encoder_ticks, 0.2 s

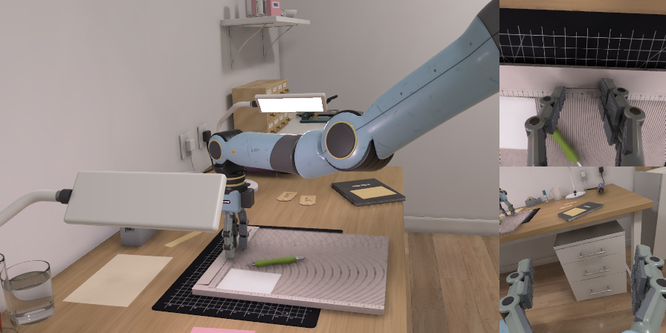R joints -15 54 65 -21 66 -110, 398 -490 852, 72 68 -12, 66 -73 -18, 104. L joints 48 19 40 12 -86 -150, 593 439 777, 2 1 -100, 70 -71 0, 42. Torso joints 452. Camera -303 856 1214, 86 -45 -25, -48 -88 -6
1873,2660,2793,1814,2801,799,104,2596,2261,2499,2188,1068,345,42,452

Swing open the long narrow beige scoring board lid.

1873,2659,2792,1813,2801,800,104,2557,2259,2579,2170,1066,365,38,452
